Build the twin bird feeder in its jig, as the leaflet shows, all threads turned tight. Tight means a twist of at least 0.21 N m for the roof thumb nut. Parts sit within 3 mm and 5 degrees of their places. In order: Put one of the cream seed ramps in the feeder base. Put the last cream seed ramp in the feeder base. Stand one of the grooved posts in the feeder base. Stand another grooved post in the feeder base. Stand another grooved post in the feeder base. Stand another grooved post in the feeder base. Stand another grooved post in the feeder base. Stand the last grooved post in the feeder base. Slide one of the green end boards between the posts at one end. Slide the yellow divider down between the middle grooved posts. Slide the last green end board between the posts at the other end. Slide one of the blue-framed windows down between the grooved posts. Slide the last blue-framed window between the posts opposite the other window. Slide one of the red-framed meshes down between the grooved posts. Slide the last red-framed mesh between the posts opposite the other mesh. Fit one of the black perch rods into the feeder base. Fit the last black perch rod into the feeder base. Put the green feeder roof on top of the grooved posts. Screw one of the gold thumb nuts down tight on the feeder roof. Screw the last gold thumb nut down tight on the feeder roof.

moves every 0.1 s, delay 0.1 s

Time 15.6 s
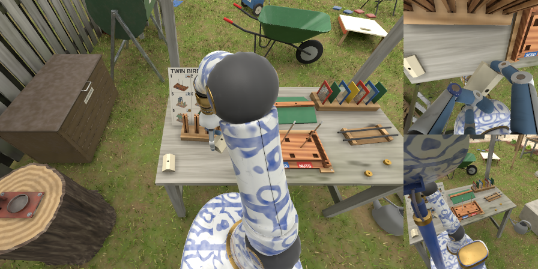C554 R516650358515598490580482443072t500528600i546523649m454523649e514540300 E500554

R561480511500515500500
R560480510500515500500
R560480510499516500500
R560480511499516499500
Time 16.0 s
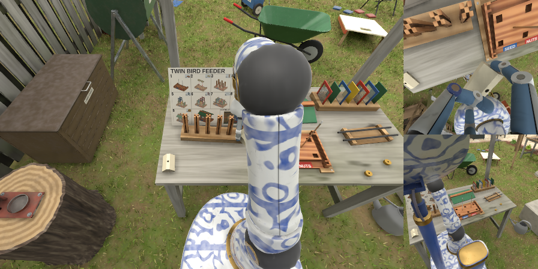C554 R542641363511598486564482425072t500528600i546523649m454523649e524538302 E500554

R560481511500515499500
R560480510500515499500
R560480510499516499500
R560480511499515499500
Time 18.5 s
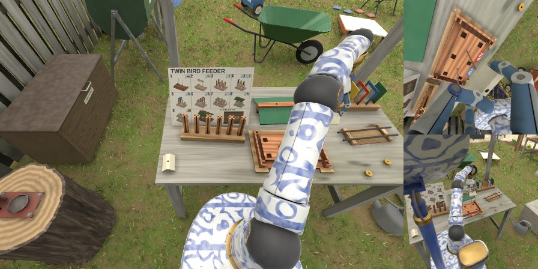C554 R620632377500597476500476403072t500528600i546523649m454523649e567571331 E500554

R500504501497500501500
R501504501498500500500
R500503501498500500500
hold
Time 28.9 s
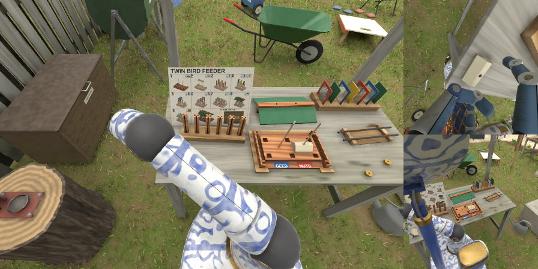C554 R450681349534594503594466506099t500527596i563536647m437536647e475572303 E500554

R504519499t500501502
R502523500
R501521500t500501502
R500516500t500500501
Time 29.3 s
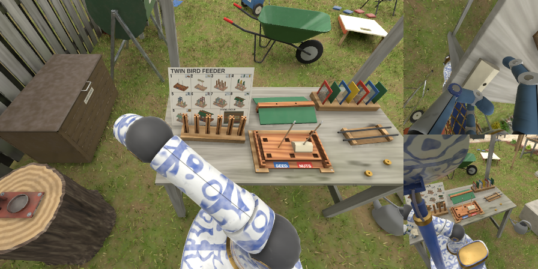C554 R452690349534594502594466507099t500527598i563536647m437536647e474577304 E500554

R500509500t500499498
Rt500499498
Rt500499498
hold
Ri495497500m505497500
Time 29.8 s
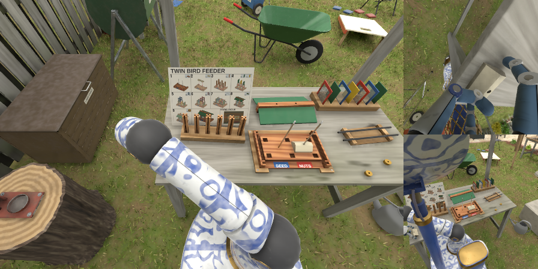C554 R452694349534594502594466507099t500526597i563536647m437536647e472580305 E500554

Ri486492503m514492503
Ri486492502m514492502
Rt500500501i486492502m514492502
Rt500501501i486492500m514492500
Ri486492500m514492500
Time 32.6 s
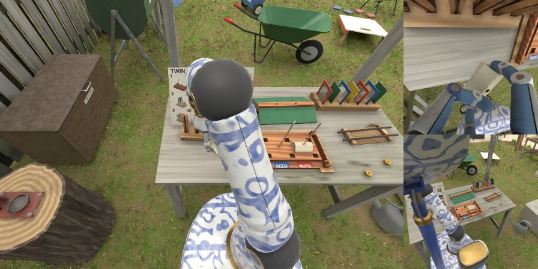C554 R512657361519597487579477443072t500528602i546523649m454523649e508546306 E500554

R561476512499520501500
R561476512498520500500
R561476512498520499500
R560477513498520499500
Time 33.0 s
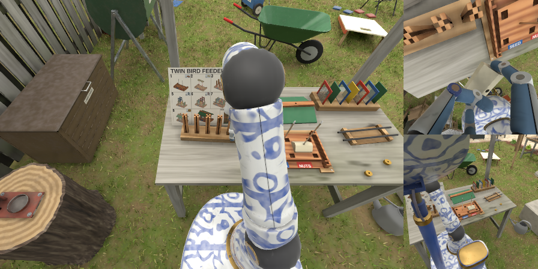C554 R539647367512597480558476422072t500528602i546523649m454523649e519544309 E500554

R560477512497520499500
R560477512497520499500
R560477512497519499500
R559477512497519498500
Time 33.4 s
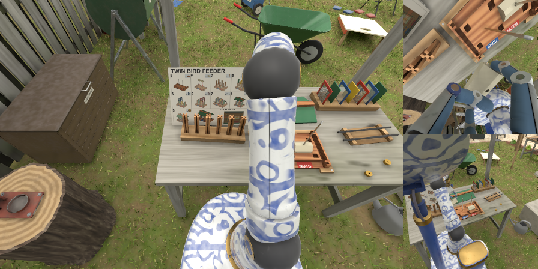C554 R565636372505596473531473409072t500528602i546523649m454523649e530548317 E500554

R557479511497518498500
R547483509497515498500
R536488507497512498500
R522500504498507498500
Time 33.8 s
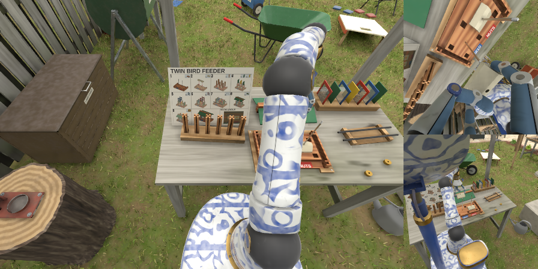C554 R588628376500595468506468406072t500528602i546523649m454523649e544558327 E500554

R511511503499503499500
R504513501
R501512500
R500507500501500500500
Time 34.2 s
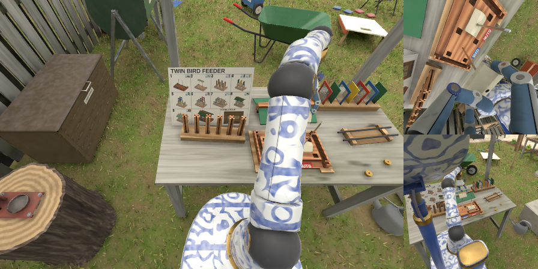C554 R593631377499594466501466406072t500528602i546523649m454523649e549564331 E500554

hold
hold
hold
hold
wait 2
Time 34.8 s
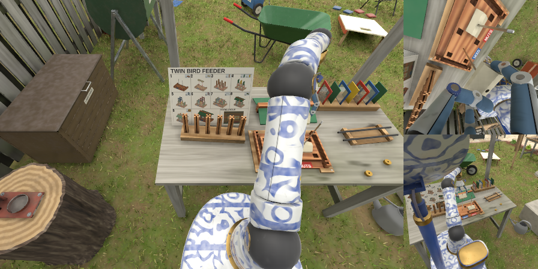C554 R593633377499594467501467406072t500528602i546523649m454523649e549564331 E500554

R500502500498500500500
R500505500497500500500
R501506500497500500500
R501505499498501500500
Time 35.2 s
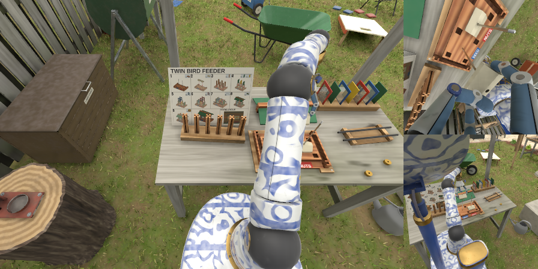C554 R593634377499593464501464407072t500528602i546523649m454523649e549565332 E500554

hold
R500501500499500500500
R500500500
hold
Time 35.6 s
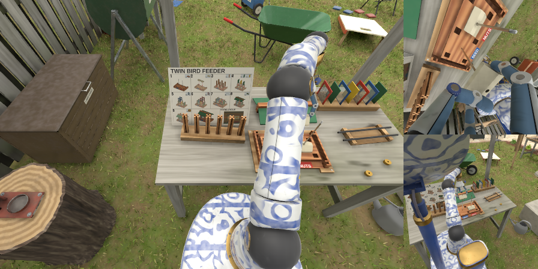C554 R593635377499593462500462407072t500528602i546523649m454523649e550567333 E500554

hold
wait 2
R500501499
R500503499499500500500
R500504500
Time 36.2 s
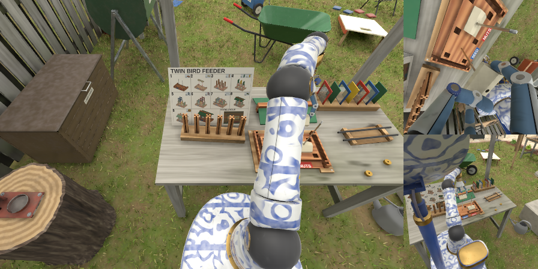C554 R593636377499593462500462407072t500528602i546523649m454523649e550567333 E500554

R500505500
R500504500
R500503500
hold
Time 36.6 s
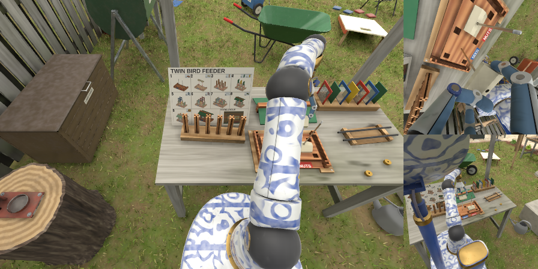C554 R593638377499592461500461408072t500528602i546523649m454523649e550568334 E500554

hold
hold
hold
hold
R500506500
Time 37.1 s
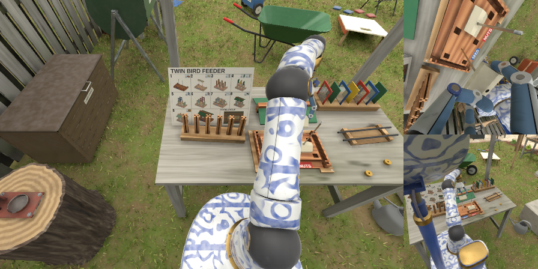C554 R593638377499592461500461408072t500528602i546523649m454523649e550568334 E500554

R500514500
R500526500
R500536500
R500541500
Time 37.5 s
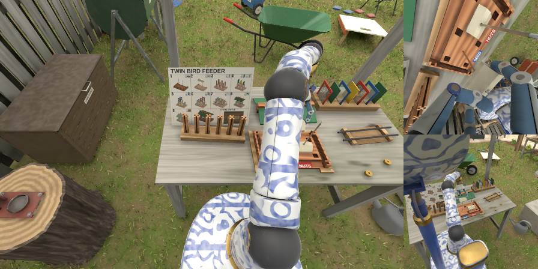C554 R593647377499592461500461408072t500528602i546523649m454523649e550570335 E500554

R500542500
R500543500
R500543500
R500542500
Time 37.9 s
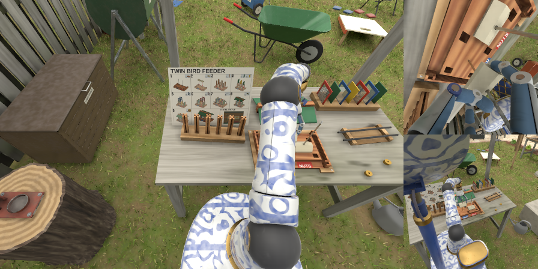C554 R593666377499592461500461408072t500528602i546523649m454523649e550578339 E500554

R500540500
R500532500
R500522500
R499515499
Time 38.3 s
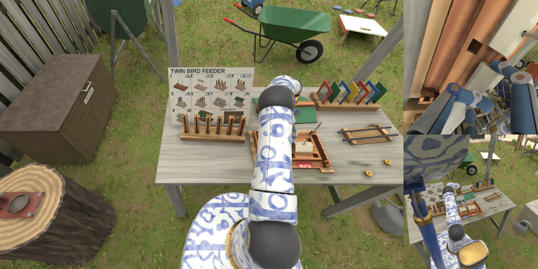C554 R593682377499592461500461408072t500528602i546523649m454523649e551587342 E500554

R500510500
R500505500
hold
hold
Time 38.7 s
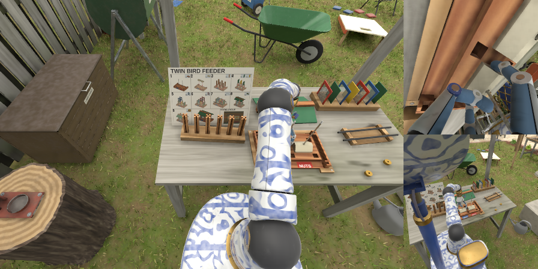C554 R593686377499592461500461408072t500528602i546523649m454523649e552590343 E500554

hold
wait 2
Rt500500501i510506500m490506500
Ri513507499m487507499
Ri514508498m486508498
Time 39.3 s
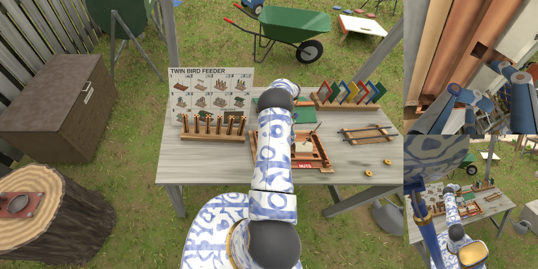C554 R593686377499592461500461408073t500528602i547524649m453524649e551590343 E500554

Ri507505498m493505498
R500500500i498501499m502501499
Ri495499500m505499500
Rt500499497
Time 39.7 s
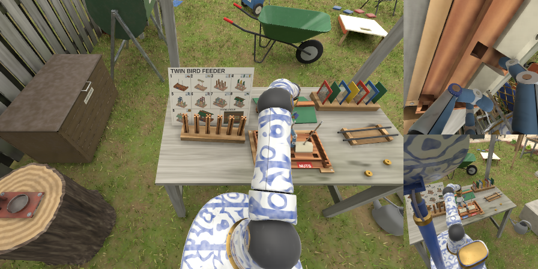C554 R593686377499592461500461408091t500528603i558531648m442531648e551590343 E500554

Rt500499498i497500500m503500500
Rt500499498i498500499m502501499
Rt500499497
Rt500500497
Ri500501500
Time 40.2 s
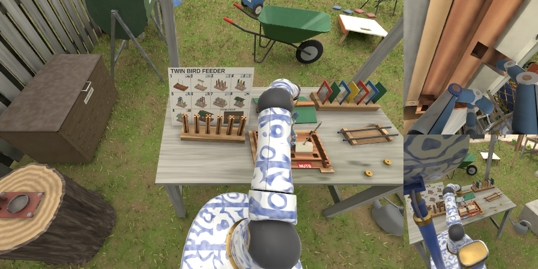C554 R593686377499592461500461408083t500527599i553530647m447531647e551590343 E500554

R500499500
R500495502t500500501
R500489504
R500479508t500501502
R500471512t500501502
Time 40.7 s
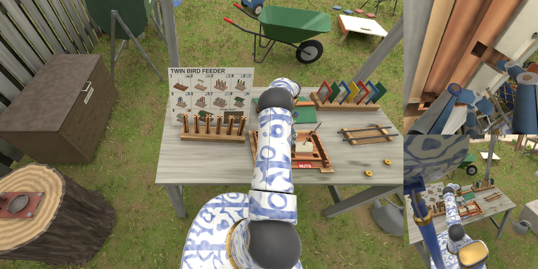C554 R593684378499592461500461408084t500527598i553531647m447531647e552589343 E500554

R501468514t500501502
R501468513t500501502
R500476509t500500501
R500486505t500499499
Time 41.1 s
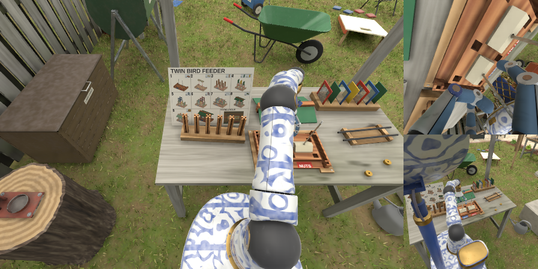C554 R593670384499592462500462408085t500528601i553531647m447531647e553587342 E500554

R500494502t500499498
hold
R500500500t500500499
hold
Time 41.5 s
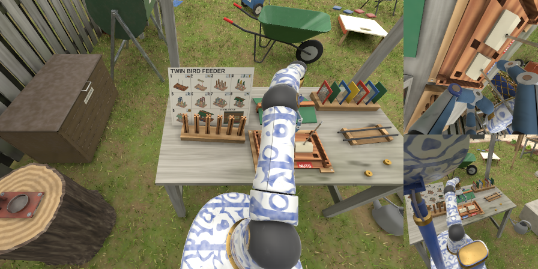C554 R593666385499592461500461408084t500527599i553531647m447531647e554587342 E500554

R500499500t500490518i498499500m502498500
R500494500t500455544i494496500m507496500
R499488500501498501500t500446544i491494500m510494500
R495482500502490504500i490494500m510494500
R490480500502482507500i490494500m510494500
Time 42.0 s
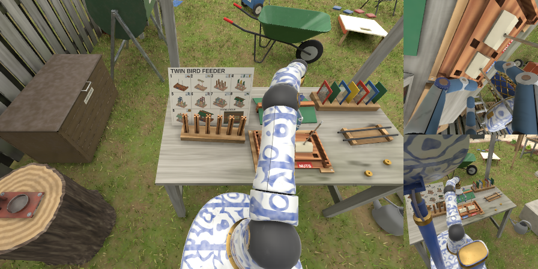C554 R593664385499592462502462408063t500493639i548528647m452528647e553585341 E500554

R485485501503474509500t500486503i490494500m510494500
R482492501504468511500t500471500i490494500m510494500
R481494500505465512500t500479500i489494500m510494500
R480494500505464512500t500493499i489494500m511494500
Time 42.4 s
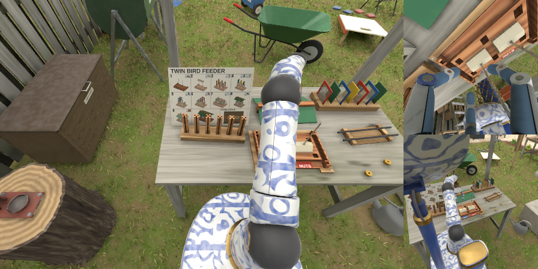C554 R587657385500594467541469414065t500463648i537521647m464521647e550576338 E500554

R480494500505463511500t500509499i490495500m509495500
R480495501505463511500t500512500i495497500m505497500
R480495501505463510500t500512500i497498500m503498500
R480495500505463509500t500513500
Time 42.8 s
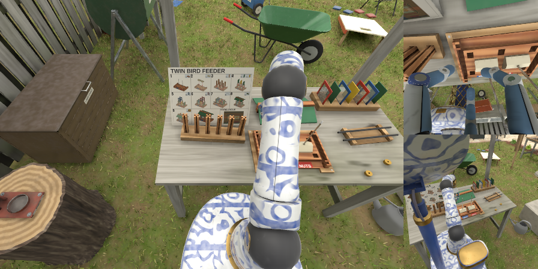C554 R578655386500597474585487449051t500459647i526515647m474515647e547566333 E500554

R480494500504463508500t500505498i492496497m507496497
R481494501504462508500t500502500i499500500m501500500
R481495501505462507500t500503499i498499499m502499499
R480495500505462506500t500510498i492495497m508495497
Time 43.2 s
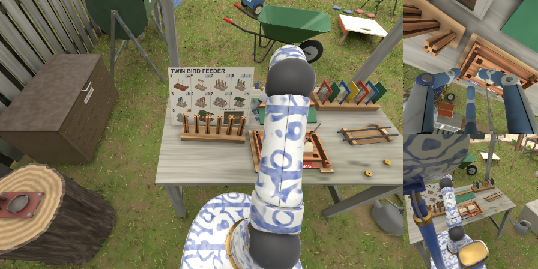C554 R569653386500598481600501505038t500469646i521512646m479512645e545558328 E500554

R480495500505462506500t500501500i502501500m498501500
R480495500504462505500t500499501i504502501m496502501
R480495500504462504500e504489489
R480495501505462504500
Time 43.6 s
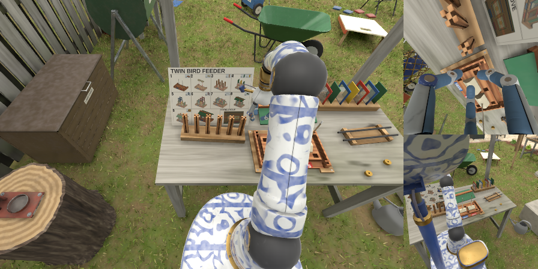C554 R560651387500599489580506560035t500473646i521512645m479512645e545552322 E500554

R481495501505462503500m499501501
R482495500504464502500
R484496500504469501500
R487498500503475501500
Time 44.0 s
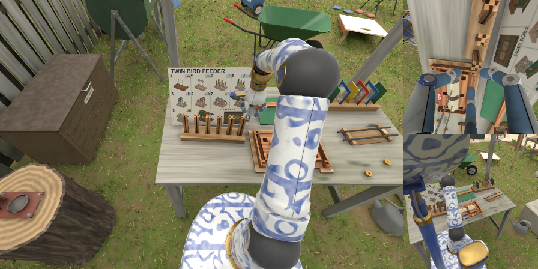C554 R551649387500600497533503594040t500472647i524514646m476514647e546548317 E500554

R492503500502485500500
R497508501501493500500
R499507501
hold
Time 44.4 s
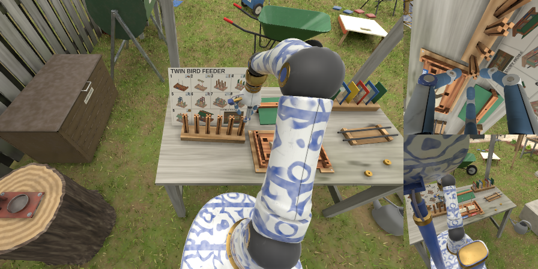C554 R548650387500600500508500600040t500472647i524514646m476514647e546547317 E500554

R500500499500500500500
hold
hold
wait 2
R500503500500499500500
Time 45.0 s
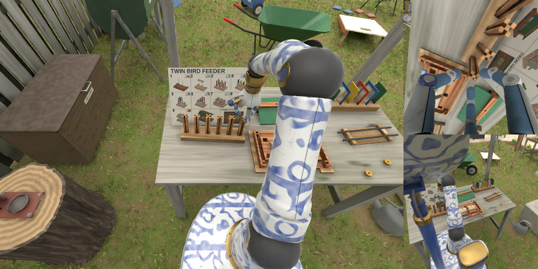C554 R547651387500600500507500600040t500472647i524514646m476514647e546548317 E500554

R501508500
R502514500500499500500
R502518500500499500500
R501515500
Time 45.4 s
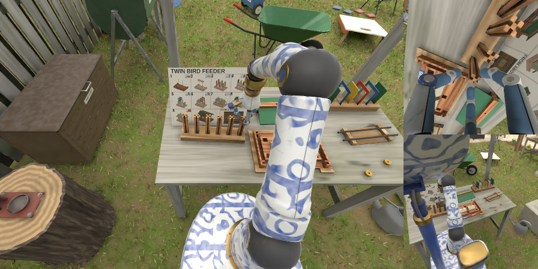C554 R548656387500600500505500600040t500472647i524514646m476514647e547549318 E500554

R500510500
R500505500
hold
hold
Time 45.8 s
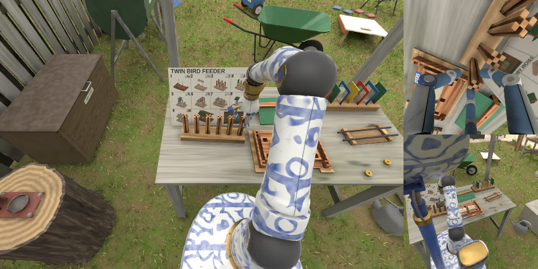C554 R548660387500600500505500600040t500472647i524514646m476514647e547551320 E500554

Ri494497501m507496501
Ri493496500m508495499
Ri492495499m509495499
Ri491495498m510494497
Ri491495497m509495497
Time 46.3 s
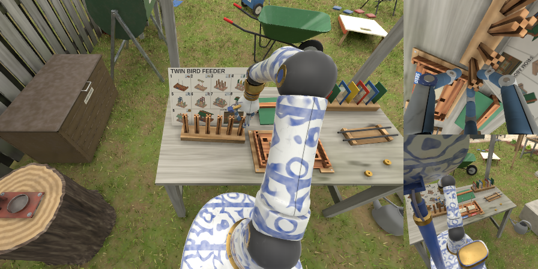C554 R548660387500600500505500600031t500472647i519511647m482510647e547551320 E500554

Ri490496497m510495496
Ri491497497m509497497
Ri492499498m509499497
hold
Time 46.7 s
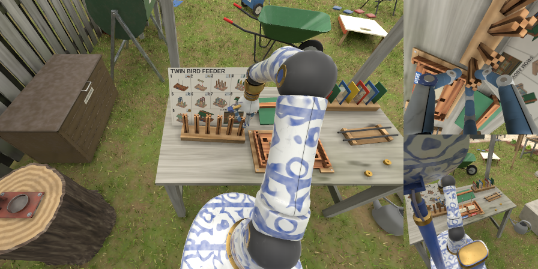C554 R548660387500600500505500600027t500472647i517507647m484506646e547551320 E500554

hold
R500494500i491499497
R500485500
R500475499
R500467499
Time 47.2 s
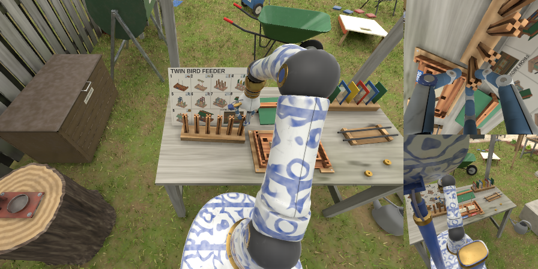C554 R548655387500600500505500600027t500472647i517507647m484506646e547550319 E500554

R500455500
R500446500
R501440500
R503437499
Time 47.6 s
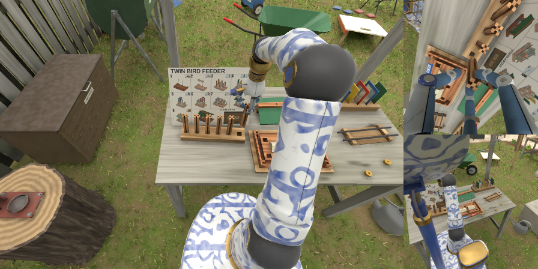C554 R548634387500600501505499600027t500472647i517507647m484506646e546544312 E500554

R512439495
R524444491499499500500
R538455486
R549468482499499501500
